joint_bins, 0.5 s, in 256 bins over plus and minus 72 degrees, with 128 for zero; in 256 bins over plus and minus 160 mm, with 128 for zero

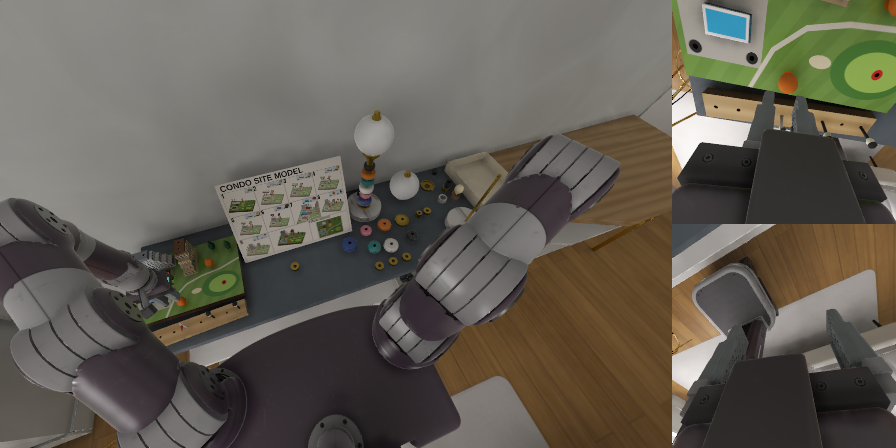R joints 69 8 52 120 -16 -1 -38, 139 -389 140, 1 -1 -100, -26 -97 1, 94. L joints 27 50 10 104 1 16 -26, 405 362 103, 0 0 -100, 2 -100 0, 23. Torso joints 765. Base. Camera 8 -24 868, 52 -19 -83, -34 -94 0

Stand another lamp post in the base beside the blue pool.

128 128 128 128 128 128 128 255 111 113 145 155 123 98 152 63 128 128 128 128
